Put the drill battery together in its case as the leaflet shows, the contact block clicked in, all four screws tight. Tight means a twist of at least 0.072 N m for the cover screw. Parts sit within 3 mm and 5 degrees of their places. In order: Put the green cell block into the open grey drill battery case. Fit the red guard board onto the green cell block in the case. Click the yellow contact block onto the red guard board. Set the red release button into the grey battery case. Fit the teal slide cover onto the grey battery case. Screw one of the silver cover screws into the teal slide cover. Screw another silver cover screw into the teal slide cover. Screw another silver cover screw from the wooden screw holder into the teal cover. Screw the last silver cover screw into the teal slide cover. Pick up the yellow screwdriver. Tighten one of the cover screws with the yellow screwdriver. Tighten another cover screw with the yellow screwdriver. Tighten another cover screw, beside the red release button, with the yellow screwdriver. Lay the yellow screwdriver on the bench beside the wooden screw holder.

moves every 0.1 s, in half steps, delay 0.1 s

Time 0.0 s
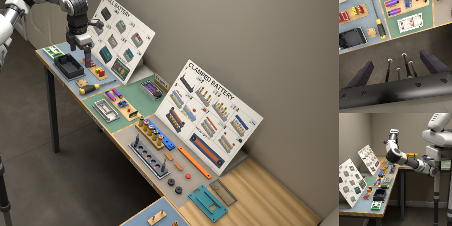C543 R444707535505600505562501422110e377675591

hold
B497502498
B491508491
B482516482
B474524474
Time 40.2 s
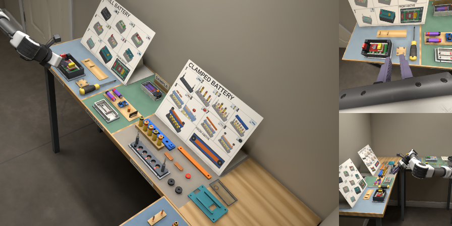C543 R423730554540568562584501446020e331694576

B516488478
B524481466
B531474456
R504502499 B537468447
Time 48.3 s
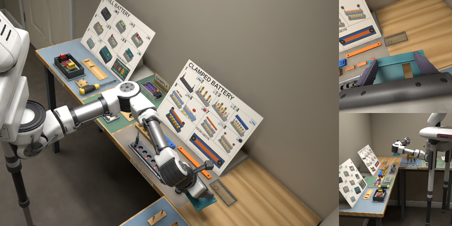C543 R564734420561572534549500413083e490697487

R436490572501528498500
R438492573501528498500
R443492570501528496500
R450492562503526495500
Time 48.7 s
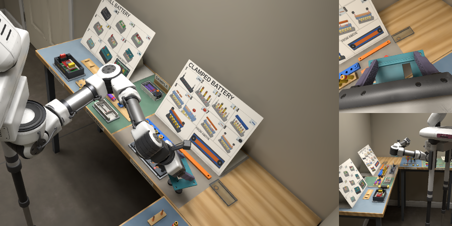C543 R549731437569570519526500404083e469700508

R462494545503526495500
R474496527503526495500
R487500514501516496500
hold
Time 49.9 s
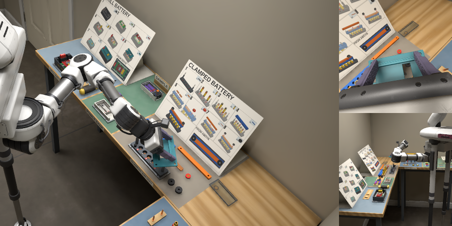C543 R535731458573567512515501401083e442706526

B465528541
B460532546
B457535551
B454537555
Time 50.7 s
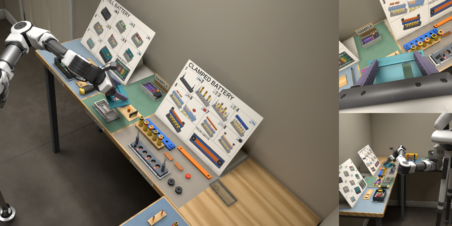C543 R474731534566567534545500411083e364706569

B452537556
B455535552
B459532548
R502500500 B464529543
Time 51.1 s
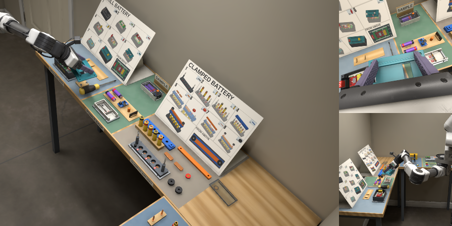C543 R439730560561567543557500418083e320706581

B469525537
B475521530
B481516523
R502500500500500502500 B488510515
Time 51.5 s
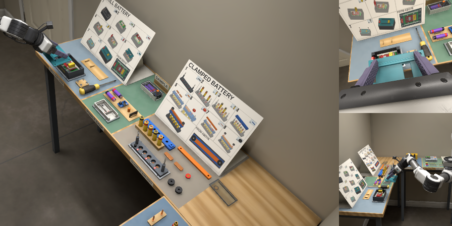C543 R408730578556567549566500425083e293706584

B495504507
hold
R502502500
hold
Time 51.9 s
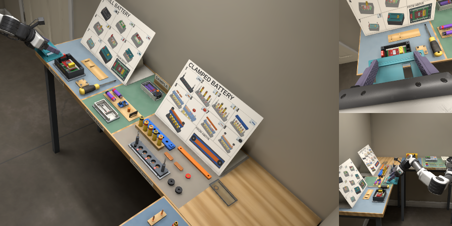C543 R406730580555567550567501426083e291705585

hold
hold
hold
R509516512499500502500
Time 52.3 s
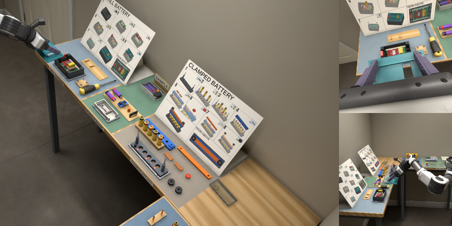C543 R406730580555567550567501426083e291705585

R522534523497500503500
R536552536495502505500
R543564547494502508500
R543568549493502506500
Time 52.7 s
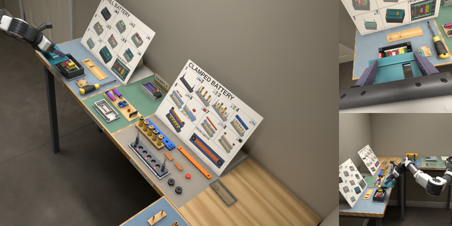C543 R414743588552572547566501425083e296710586

R540560544493502506500
R529546532495500505500
R518530522
R509514510
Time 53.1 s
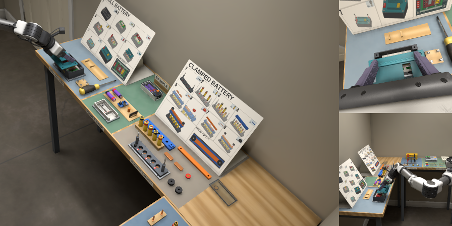C543 R419752594549575544566501425083e301715587

R503502503500500500500
hold
hold
hold
R508500506
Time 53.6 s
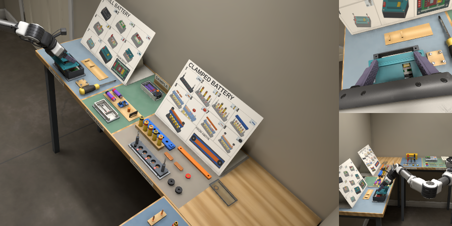C543 R420752595549575544566501425083e301715587

R516502515
R519506518
R518506516500502500500
R513506509
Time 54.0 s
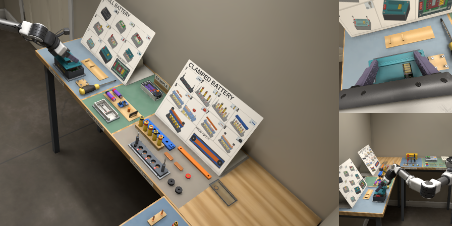C543 R424753598550575544565501424083e305716588

R508506506
R505508503
R502510501
R500512500
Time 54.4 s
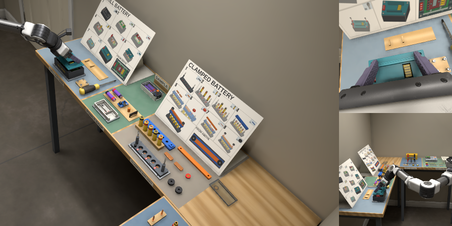C543 R425755599550575544565501424083e305717588

R498516500
R500516500
R500514500
R500508498
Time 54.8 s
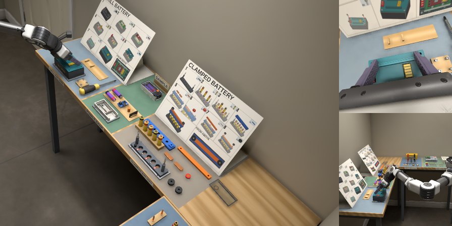C543 R425758599550575544565501424083e305719588

hold
R500502500
R500502500498500500500
hold
R500502500498500500510
R500502500498500500508
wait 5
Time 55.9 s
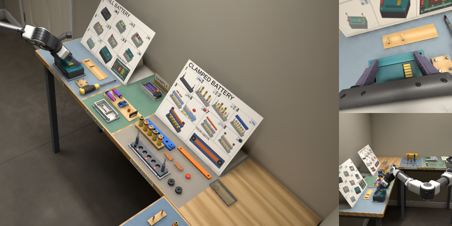C543 R424758599550575544565501424083e305719588

hold
R500498500
R500482500
R501464498499492502500
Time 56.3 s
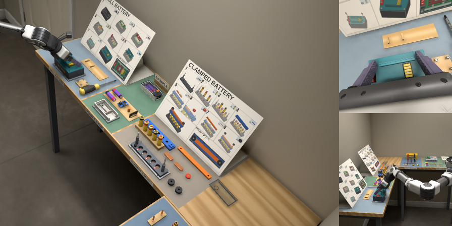C543 R424757599550575543565501424091e305718588

R508470490488458509500
R511486479479422516500e623458498
R509496477479404514500e633464487
R501500481482400509460e619472480
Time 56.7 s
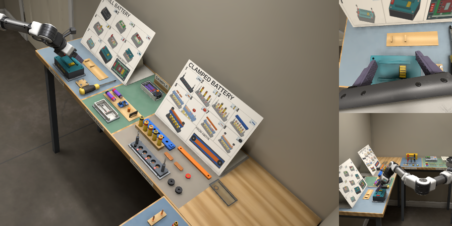C543 R426753596520584551593500463091e326711587

R500504484483400504460e602452472
R503500481486402501460e594420464
R502500477487402497500e577420460
R504498476486400493500e567448462
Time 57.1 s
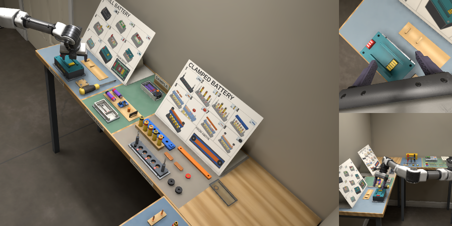C543 R426753591483589542593501536079e346697580

R507500478487400491460e556476469
R511502477489402488460e544490477
R513502476490402486468e528504487
R514502476492402485500e516516496
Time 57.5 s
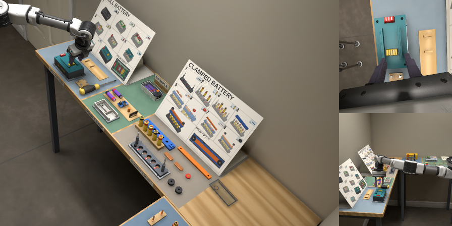C543 R427753587469593519552500585028e355695574

R515502478496402484500e505516503
R515502480500400485500e491510506
R518502481502400485500e484506510
R520500482504402484500e474500513
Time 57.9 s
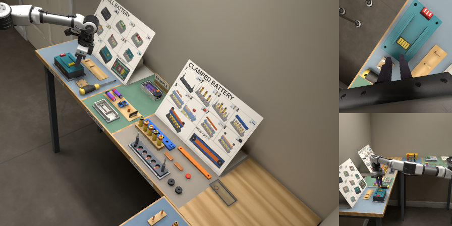C543 R431754582477597494472499596018e354697576

R520502482507402486500e472496513
R519500485510400489500e474492511
R519500487512400491500e478496510
R517504487515408492500
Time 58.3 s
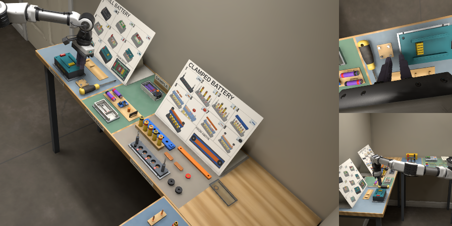C543 R435754579491599491419498559018e349696578

R515522488515442492500
R514540490515478494500
R511544493510496498500
R505536497
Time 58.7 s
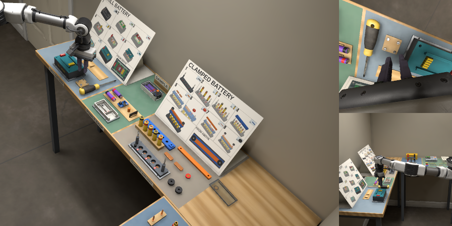C543 R439761576499600500404499527018e348697578

R500520500
hold
hold
R500500500
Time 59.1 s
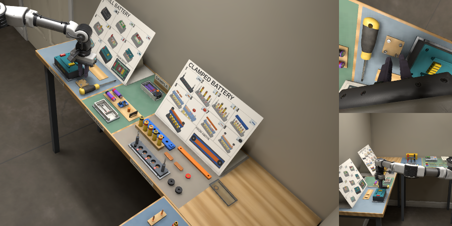C543 R439763576499600500404499528018e349698579

hold
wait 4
R500512502
R500526502e500504500
R499530502e500510502
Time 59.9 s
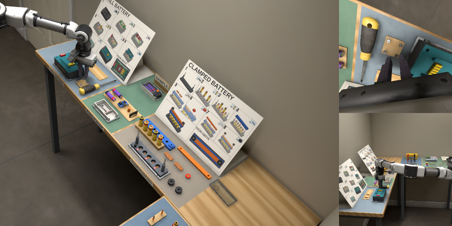C543 R439766576499600500404499528018e349699579

R498526500e499510502
R498516500
hold
hold
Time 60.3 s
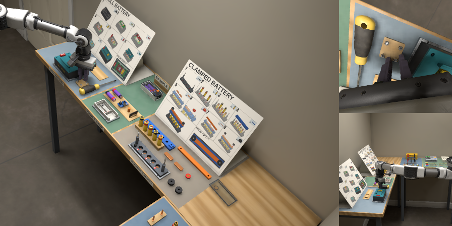C543 R438770577499600500404499528018e349701579

R500500500500500500482
hold
hold
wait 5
R500478500
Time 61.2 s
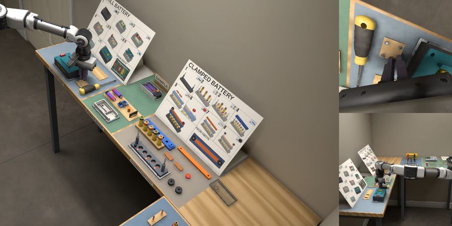C543 R438770577499600500404499528008e349701579

R500452500
R499430504
R494426510500494500500
R480444528500460500500e479462499
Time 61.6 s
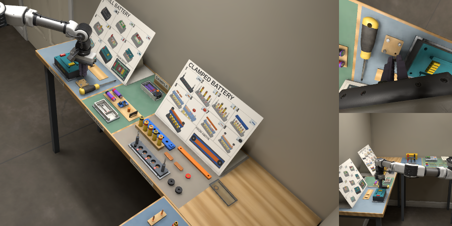C543 R438758577499600500404499527008e348695578

R466472546500426500500e468472506
R461488557500410500500e465482509
R457494560500406502500e465482507
R456496561500406500500e465486509
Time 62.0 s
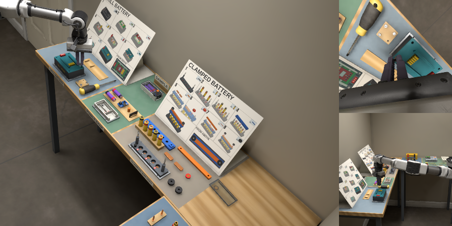C543 R430752589498600500406499465008e340690580

R456498563500406500500e465488507
R456502563500406500500e468490506
R456502563500406500500e470490505
R456500563500406500500e474490504
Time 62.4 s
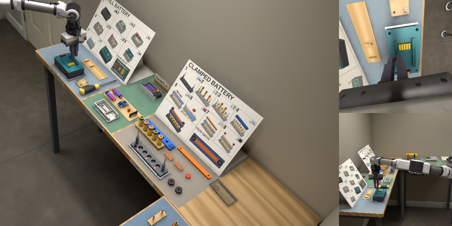C543 R420752603499600500452499412008e333688581

R461502557500414500500e476492502
R472512538500446500500
R487520516500480500500
R495516505
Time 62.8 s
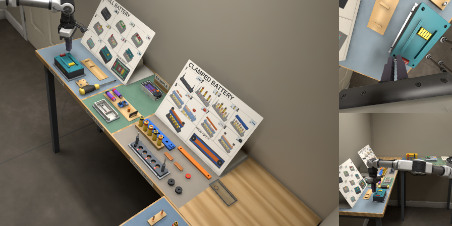C543 R415754611499600500492500400008e329688582

hold
hold
hold
R502506500
R502514501
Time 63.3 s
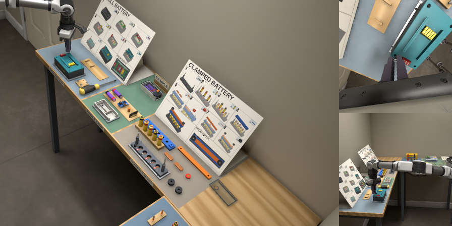C543 R414755611499600500492500400008e329688582

R500518502
R500516500
R500514500
R500512500
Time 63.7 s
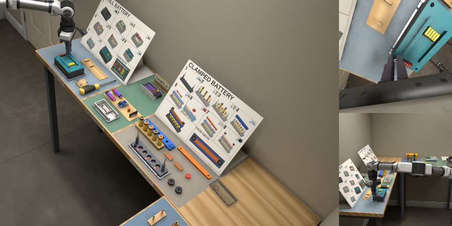C543 R414759611499600500492500400008e329690583

hold
hold
R500502500500544500500e500504502
R500502500500590500500
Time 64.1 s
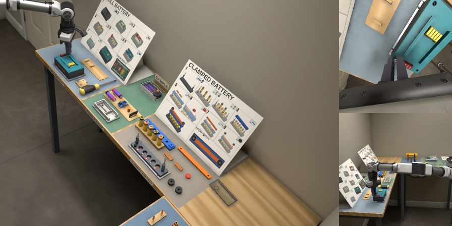C543 R414760612499600500488500401008e329691583

R500502500500608500500e497516505
R500502500500610500500
R502502500500610500500e499512502
R500502500500610500500
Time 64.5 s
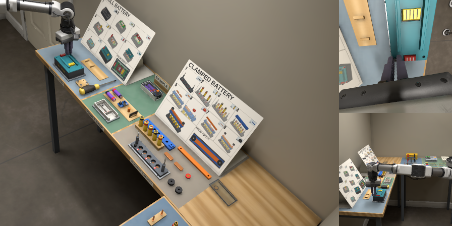C543 R415760612498600500421499439008e329694584

R502502500500608500500e497514503
R500502500500608500500
R502502500500610500500e499512502
R502502500500610500500
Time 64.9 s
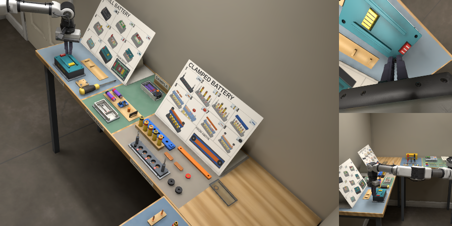C543 R415760611498600500401498516008e329697585

R502502500500608500500e500512502
R500502500500608500500
R500502500500608498500e499508502
R502502500500608500500
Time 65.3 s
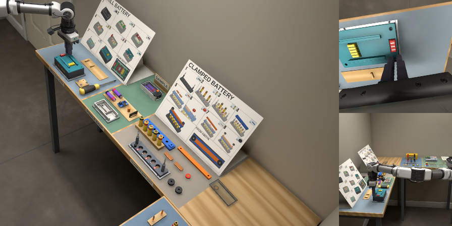C543 R415760611498600501444499583008e328699585

R502502500500610500500e502508501
R502502500500610500500
R500502500500608500500e500508502
R500502500500608500500
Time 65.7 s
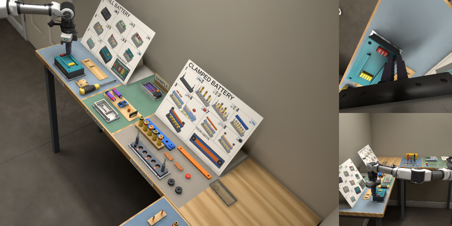C543 R415760611498600501521500598008e328701586

R500502500500610500500e500508502
R502502500498610500500
R502502500500608500500e498508500
R502502500500608498500
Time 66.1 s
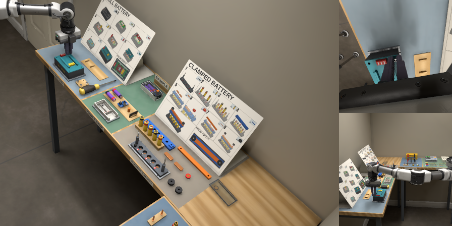C543 R415760611498600500586501551008e328703586

R500502500500608500500e498504500
R500502500500608500500
R502502500500610500500e500504500
R502502500498610500500
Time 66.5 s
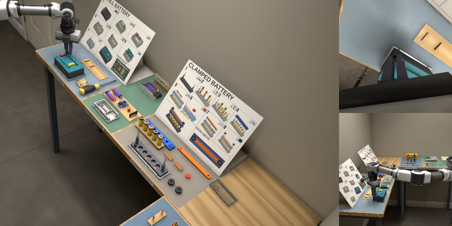C543 R415760611498600501593502463008e328705586

R500502500498608500500e500504500
R500502500500600500500
R500502500500564498500
R502502500500524500500
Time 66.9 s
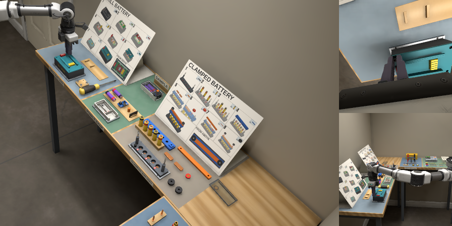C543 R415760611498600501552501415008e328706586

R500502500500504500500
hold
R500502500500498500510
R500502500500498500505
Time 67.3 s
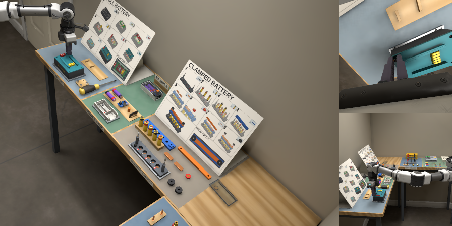C543 R415760611498600501548501412008e328706586

hold
hold
R500500500
hold
